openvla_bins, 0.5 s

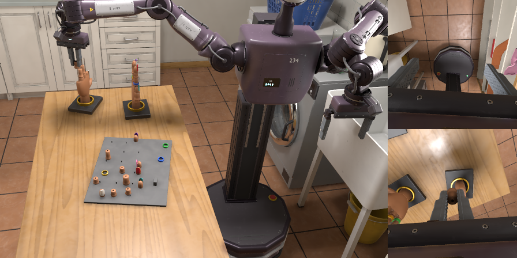R -460 -260 1484, -5 80 59, -98 -15 11, 15. L 436 16 1113, -6 80 59, -99 1 -11, 110. Base. Camera 1829, 6 -81 -59

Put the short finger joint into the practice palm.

118 108 155 128 128 128 0 128 128 128 128 128 128 255 128 128 128
